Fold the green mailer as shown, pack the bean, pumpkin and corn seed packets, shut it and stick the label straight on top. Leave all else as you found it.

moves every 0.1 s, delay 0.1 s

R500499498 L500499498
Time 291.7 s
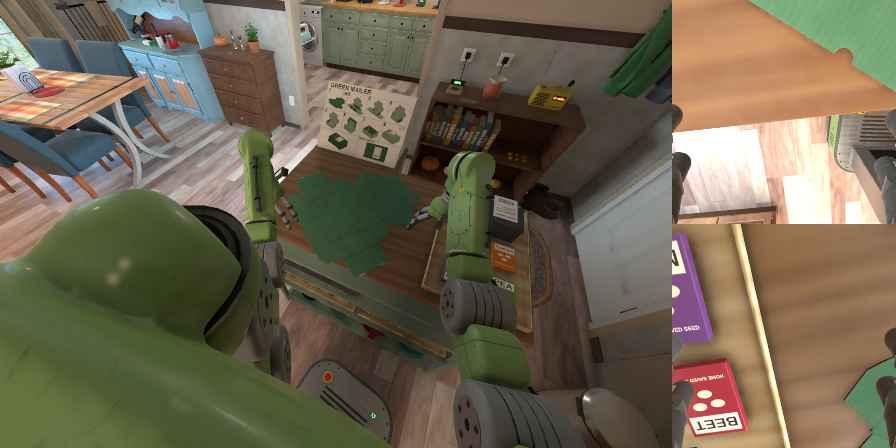C552 R574646353500600500418500557126t518426647i518574647m482574647r482426647e559604280 L445646375500600500582500443126t518574647i518426647m482426647r482574647e457605302 E535552

B500503501
B500509503
B500519505
B499529508
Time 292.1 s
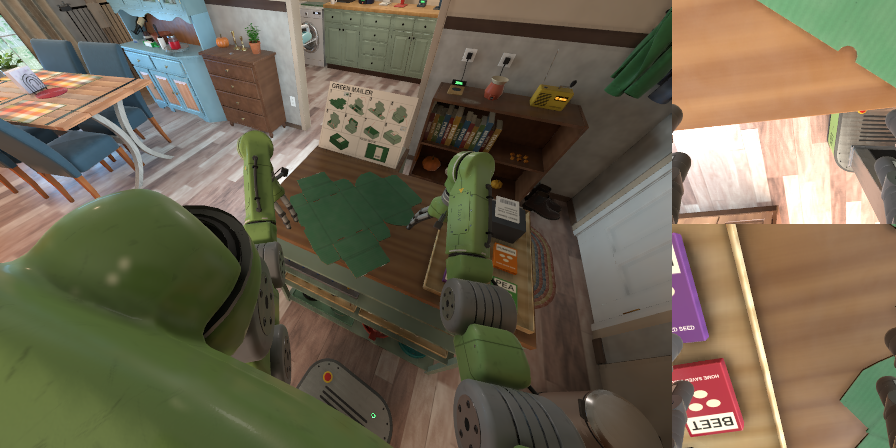C552 R574646353500600500418500557126t518426647i518574647m482574647r482426647e558604280 L444646376499600500582500443126t518574647i518426647m482426647r482574647e456605302 E535552

B499538511
B499546514
B499552515
L499500500 B499556516
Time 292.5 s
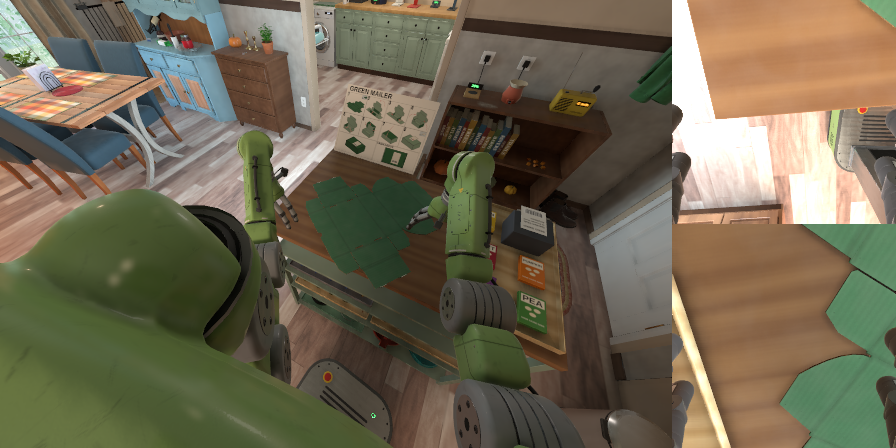C552 R574646353500600500418500557126t518426647i518574647m482574647r482426647e560604278 L444646375500600500582500443126t518574647i518426647m482426647r482574647e459605301 E535552

B499558517
B498560518
B498558517
B499556516
